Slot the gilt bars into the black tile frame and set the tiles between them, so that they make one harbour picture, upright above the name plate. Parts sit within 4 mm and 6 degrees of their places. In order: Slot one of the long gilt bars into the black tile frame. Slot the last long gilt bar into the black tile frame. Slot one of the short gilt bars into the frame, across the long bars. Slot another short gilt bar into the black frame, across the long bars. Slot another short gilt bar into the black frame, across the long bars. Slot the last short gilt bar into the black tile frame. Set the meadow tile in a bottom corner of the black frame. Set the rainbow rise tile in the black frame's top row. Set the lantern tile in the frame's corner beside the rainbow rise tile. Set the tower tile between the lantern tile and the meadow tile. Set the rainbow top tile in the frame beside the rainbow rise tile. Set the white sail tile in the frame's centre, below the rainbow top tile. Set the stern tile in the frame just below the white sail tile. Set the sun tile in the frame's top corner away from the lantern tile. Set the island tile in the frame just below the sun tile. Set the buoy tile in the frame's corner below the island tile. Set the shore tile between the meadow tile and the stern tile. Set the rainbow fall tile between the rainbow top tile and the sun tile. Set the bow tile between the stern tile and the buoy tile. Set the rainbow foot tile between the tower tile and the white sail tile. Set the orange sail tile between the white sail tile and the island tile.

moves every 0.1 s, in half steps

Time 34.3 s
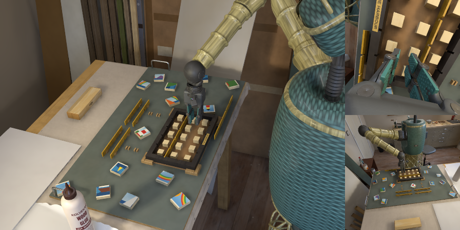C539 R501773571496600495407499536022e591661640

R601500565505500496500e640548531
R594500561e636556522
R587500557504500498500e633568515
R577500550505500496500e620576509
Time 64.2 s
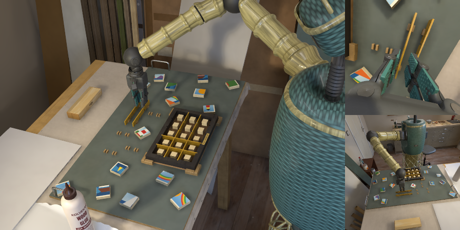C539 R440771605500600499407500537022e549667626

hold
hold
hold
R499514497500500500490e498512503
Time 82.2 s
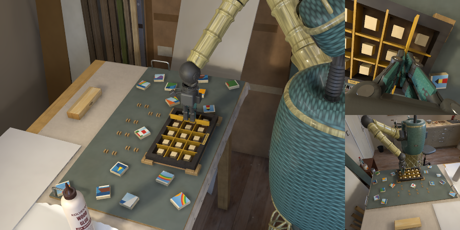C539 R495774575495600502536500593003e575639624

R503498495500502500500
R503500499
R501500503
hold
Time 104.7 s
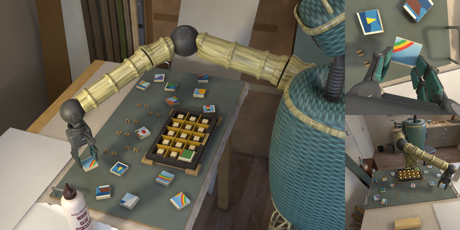C539 R397766515499600500417499444051e496680571

R613500554499472497500e565468609
R613500554499472497500e568472601
R613500554499470497500e571476596
R613498557499470497500e576478592
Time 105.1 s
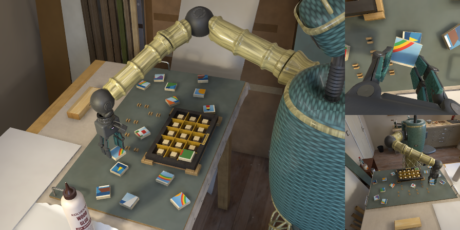C539 R421766527498600500432499427051e511673594

R615500558499472497500e579482587
R613500557499472497500e582490584
R612500556500472496500e583492578
R610498555500472496500e585492572
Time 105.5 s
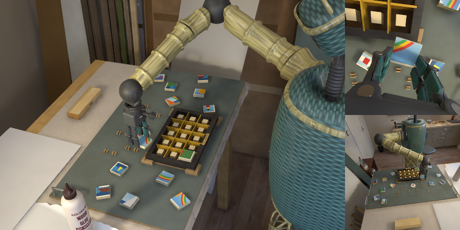C539 R446766539499600500448499414051e529670613

R598502547499474497500e578498563
R584506540501478498500e569502552
R561518530501484498500
R539530521501490498500
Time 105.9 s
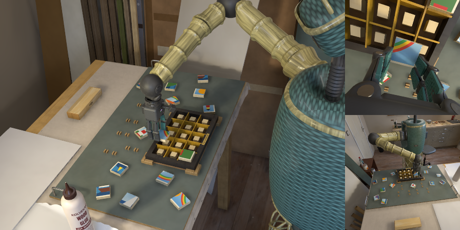C539 R461768547499600500461499408051e544670625

R520530510
R506522502
R501510498500498500500
hold
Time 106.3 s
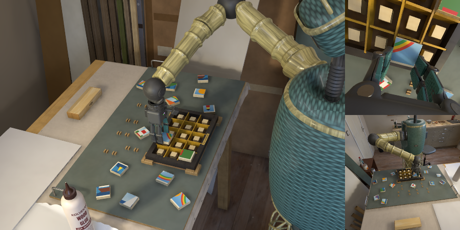C539 R464773548500600500463500407051e545672626

hold
hold
R500502500
R500506500
R500510500
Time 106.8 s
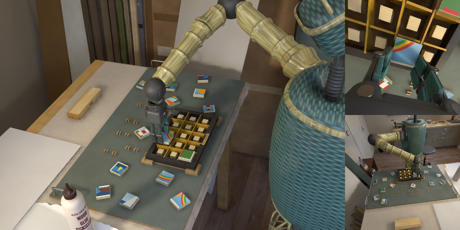C539 R464774548500600500463500407051e545672626

R500510500
R500508500
R500508500
Re499508502
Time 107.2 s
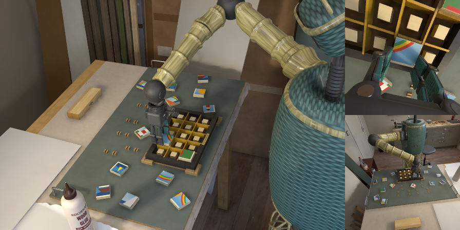C539 R464776549500600500463500407051e544673626

R501504498
R501502498500500500510
R500500500500500500505
hold
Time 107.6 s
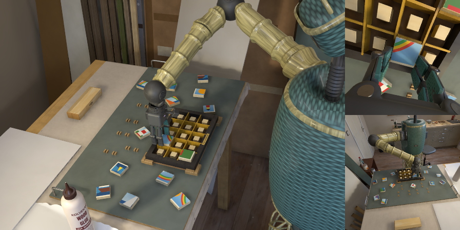C539 R464776549500600500463500407054e544674626

hold
hold
hold
R503490499
R507478504
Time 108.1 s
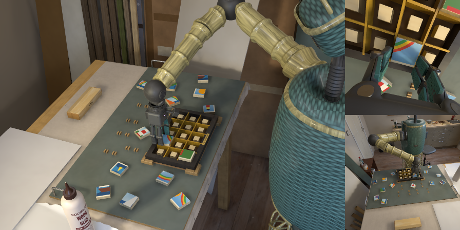C539 R464775549500600500463500407056e545674626

R520476517500496500500
R536480533500492500504e550500530
R556490553500490500500e573508542
R571498570500486500500e594510549
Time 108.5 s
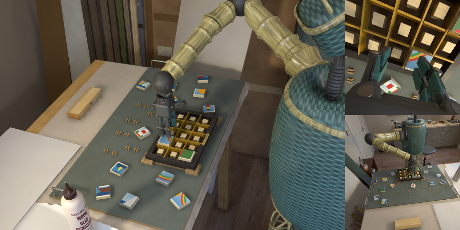C539 R474772558499600500469500405060e556673632

R584500580500484500500e612514551
R589498584501484498500e623516549
R590498585501482498500e631522544
R592498586499482497500e637532539
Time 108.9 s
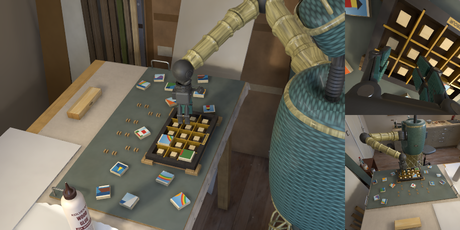C539 R491772575499600500480500402060e583677643

R591500588501482498500e643536533
R589500586501482498500e638542523
R581500577501484498500e627544513
R569502566501486498500e611542505
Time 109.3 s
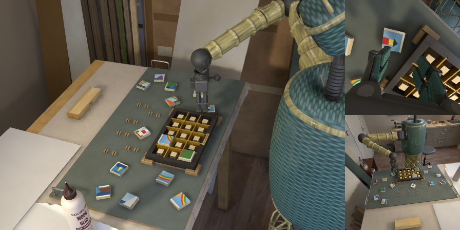C539 R512772596499600499495499400060e614686649

R551514547501490498500
R531524532501494498500
R515524517
R504520505
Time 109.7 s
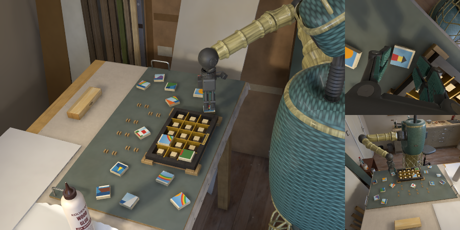C539 R518777602499600499499499400060e626693649

R500512500
hold
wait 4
R499498497
hold
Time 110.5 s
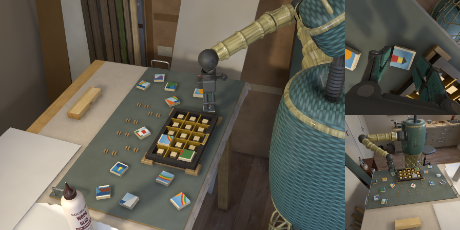C539 R518778602500600500499500400060e626693649

hold
hold
R498510499
R498522499
R498524499
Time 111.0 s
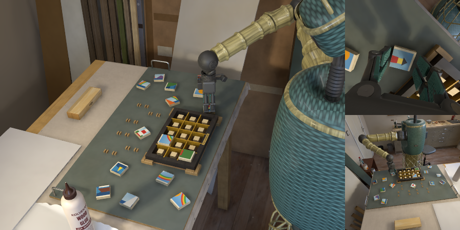C539 R518780602500600500499500400060e625693649

R499520497500498500500
R499512497
R501506498
R500502500
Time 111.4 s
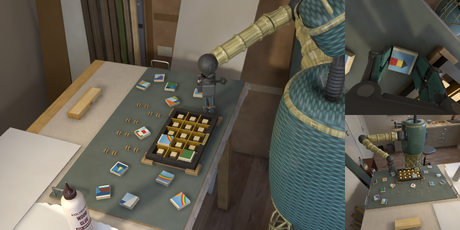C539 R518783602500600500500500400060e624693649

hold
R499500497500500500486
hold
hold
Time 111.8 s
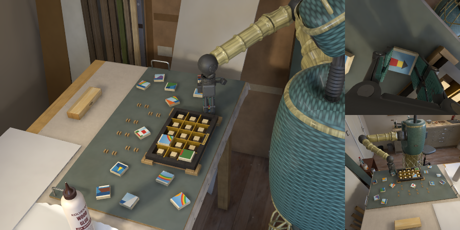C539 R518783602500600500500500400051e623693649

R500498500
hold
R500498500500500500494
hold
hold
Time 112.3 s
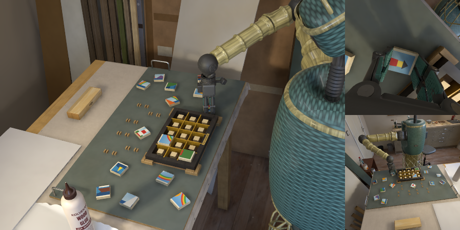C539 R518783602500600500500500400051e624693649

R499488497
R498474496500502500500
R493454488500508500500
R484442477500518500500e484482499
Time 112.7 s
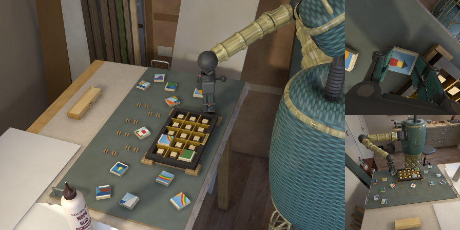C539 R517778601500600500497500400051e624692649

R463448457501534498500e451470502
R449468436501550498500
R435484420500564500500
R429494411499572502500
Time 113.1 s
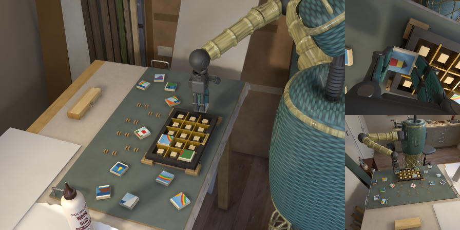C539 R507770588500600500462500408051e607683648

R427498407499576502500e369460477
R427500407499576502500e372464469
R423502405499578502500e370466461
R422500404499578502500e371468452
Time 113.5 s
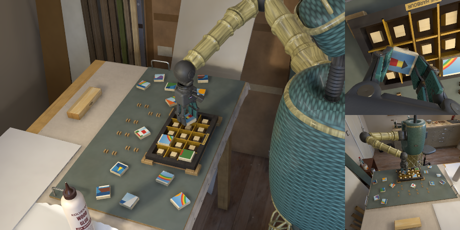C539 R491770568500600500417500444051e578674641

R419500400499580502500e371472445
R418498399499582502500e375476438
R423500402499580502500e383480434
R429500411499574502500e399484435
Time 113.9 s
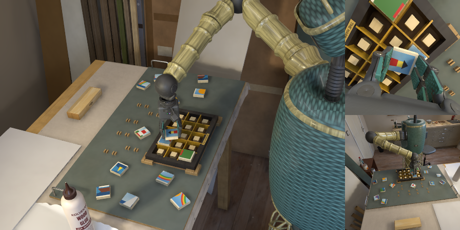C539 R473770546500600500400500503051e550668627

R441502429499560502500e422490444
R459506449499542502500e445496460
R476510470499524502500e468502477
R490516489499512502500e485508493
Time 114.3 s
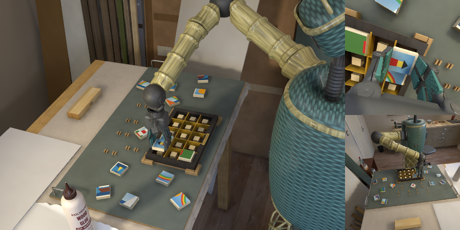C539 R464771533500600500407500536051e536666617

R498516499
hold
hold
hold
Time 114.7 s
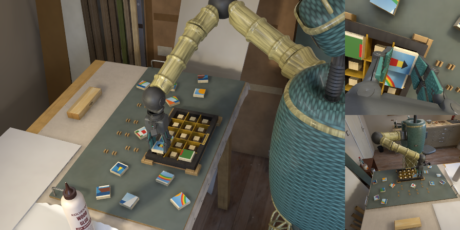C539 R463773533499600499407499537051e535667617

hold
hold
R502500501
hold
hold
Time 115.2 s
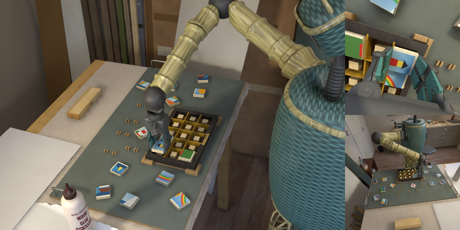C539 R464773533499600499407499537051e536667617

hold
R500502500
R500506500
R500510500
R501510498
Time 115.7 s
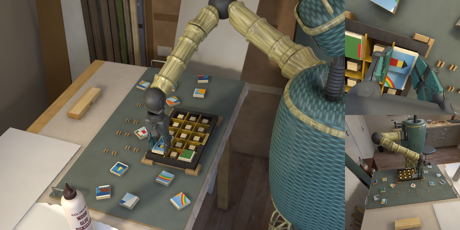C539 R463775534499600499407499537051e535668617

R501508498
R500508500
R500506500
hold
